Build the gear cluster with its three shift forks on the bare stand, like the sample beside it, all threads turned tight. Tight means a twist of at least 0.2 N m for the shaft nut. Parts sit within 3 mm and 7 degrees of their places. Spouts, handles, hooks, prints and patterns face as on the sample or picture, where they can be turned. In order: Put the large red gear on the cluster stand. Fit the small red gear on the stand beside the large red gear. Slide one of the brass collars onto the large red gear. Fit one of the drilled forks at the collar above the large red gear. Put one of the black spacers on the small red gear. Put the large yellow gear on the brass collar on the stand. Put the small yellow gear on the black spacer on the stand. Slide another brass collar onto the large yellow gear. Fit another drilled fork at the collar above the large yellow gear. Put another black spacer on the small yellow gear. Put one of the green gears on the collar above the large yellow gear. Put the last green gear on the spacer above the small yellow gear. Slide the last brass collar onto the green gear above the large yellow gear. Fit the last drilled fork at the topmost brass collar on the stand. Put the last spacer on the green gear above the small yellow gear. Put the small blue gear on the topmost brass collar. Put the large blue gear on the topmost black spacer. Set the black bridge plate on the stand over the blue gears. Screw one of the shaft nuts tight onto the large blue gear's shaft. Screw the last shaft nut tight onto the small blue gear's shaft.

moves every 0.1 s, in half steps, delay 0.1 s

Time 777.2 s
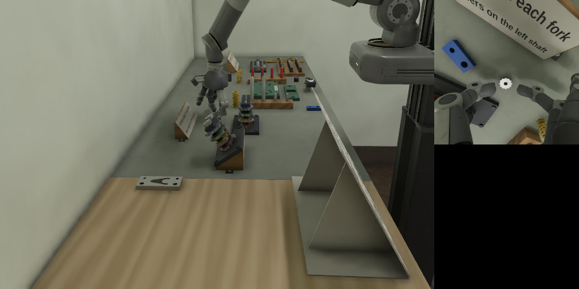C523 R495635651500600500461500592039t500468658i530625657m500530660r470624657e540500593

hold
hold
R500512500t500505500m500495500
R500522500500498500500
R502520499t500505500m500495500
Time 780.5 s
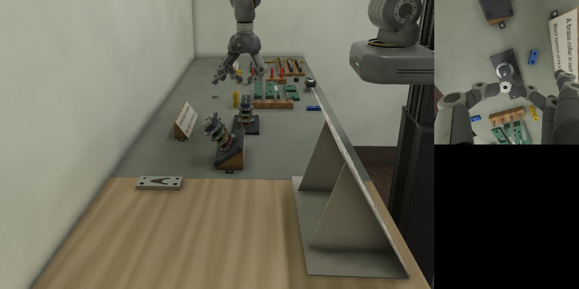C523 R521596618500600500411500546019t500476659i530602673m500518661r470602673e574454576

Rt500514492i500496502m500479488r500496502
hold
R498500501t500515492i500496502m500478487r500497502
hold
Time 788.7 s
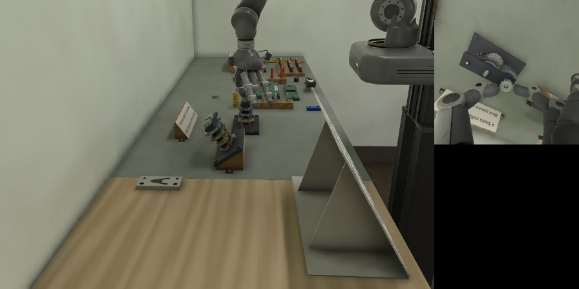C523 R522610617500600500550500414025t500474658i530625657m500523660r470625657e575459606

R502502499500466500500
R502500499500482500500
hold
R500500500
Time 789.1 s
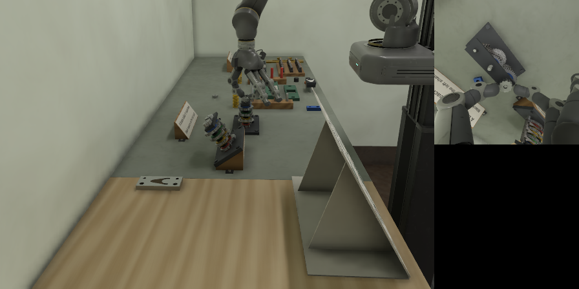C523 R522611617500600500569500427025t500474658i530625657m500523660r470625657e576459608

hold
Rt500504500m500495500
R500502500500504500500t500505500
R500502500500506500500m500495500
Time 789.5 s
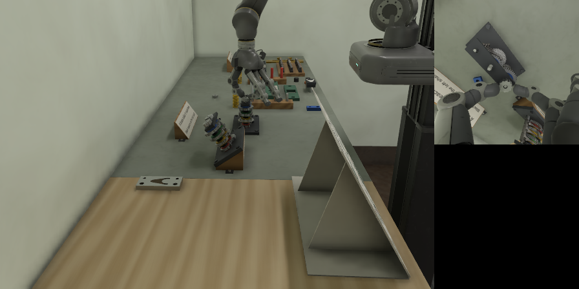C523 R522611617500600500568500426021t500476658i530625657m500520660r470625657e576459608

R499502498500508500500t500499500m500495500
R501502497500512500500t500502499i500500501m500495498
R501502497500532500500t500508495i500495504m500486492r500495505
R498500501500554500500t500515491i500493506m500479486r500493506
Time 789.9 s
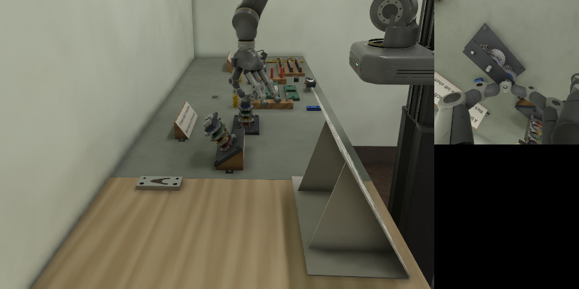C523 R522611617500600500557500418019t500476659i530624658m500518660r470624657e575459606

R498500501500578500500t500517490i500493506m500475484r500493506e485498467
R498500501500594500500t500519490i500492506m500474484r500492506
R498500501500600500500i500492506r500492506
R498500501500600500500i500492506r500492506
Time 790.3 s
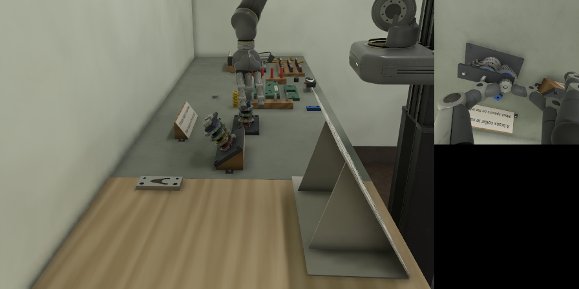C523 R522611617500600500493500400019t500476659i530614665m500518661r470615665e572459599

R498502501500600500500i500492505m500473483r500492505
R498502501500602500500i500492505r500492505
R498502501500600500500i500492505r500492505
R498502501500600500500i500492505r500492504
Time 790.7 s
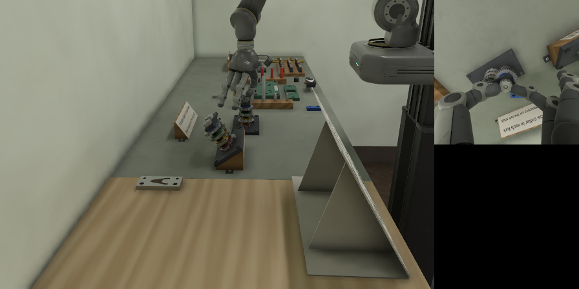C523 R521611617500600500425500434019t500476659i530605671m500519661r470605672e569459592

R498502501500600500500i500492504r500494503e485508461
R500502500500600500500
R501502502500602500500r500496502
R501502502500602500500t500518489i500497501r500496502
